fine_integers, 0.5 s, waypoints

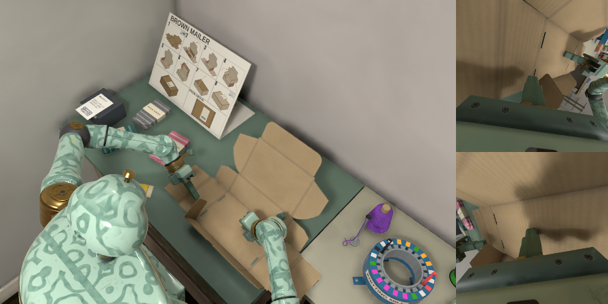R 481 -19 15, 14 58 -80, 6 -82 -58, 0. L 436 185 45, -1 -71 -71, -3 -71 71, 0. Base. Camera -30 -419 1258, 45 43 -79, 69 -72 0
48134,-1910,1548,-25167,-211,-1959,0,43637,18471,4525,23567,-453,12,0,0,0,0

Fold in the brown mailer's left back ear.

48051,-1968,284,-25330,-231,-1911,0,54493,24234,3654,23484,-1179,1511,0,-12,19,1
